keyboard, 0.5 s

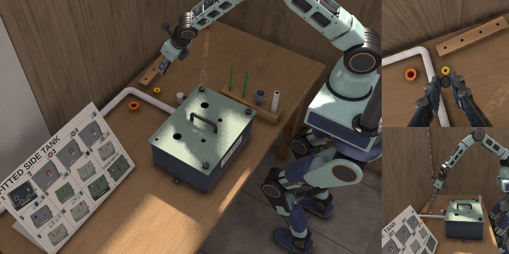R -112 1147 1233, -34 90 27, 62 0 78, 20. Base. Camera 1324, -1 78 63, 100 1 0

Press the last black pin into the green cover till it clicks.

> a3 r25 s115 q3 x20
